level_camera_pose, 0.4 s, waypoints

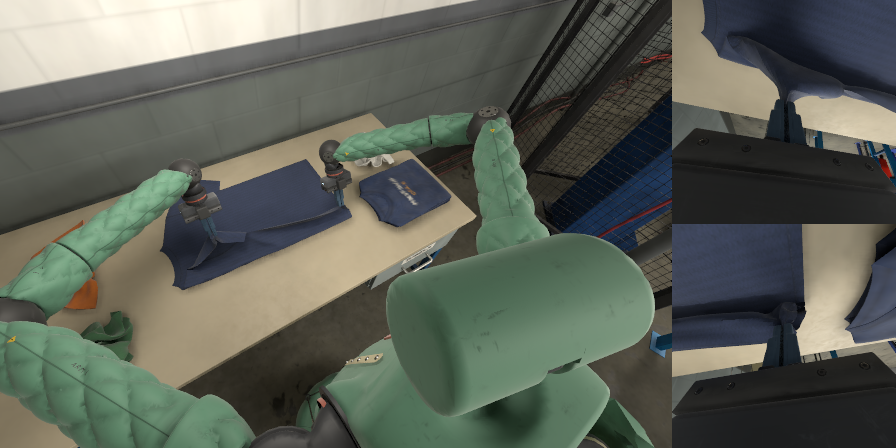R 101 942 752, 24 90 -36, 83 0 55, 2. L -323 864 536, 23 91 -35, 83 1 55, 3. Base. Camera 1828, 7 82 57, 100 -9 0
R525735438524590464583500555002 L419716384523591465583501555003 B500500500

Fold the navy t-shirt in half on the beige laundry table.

R521740444531583454583500555000 L411726398528586456583501555000
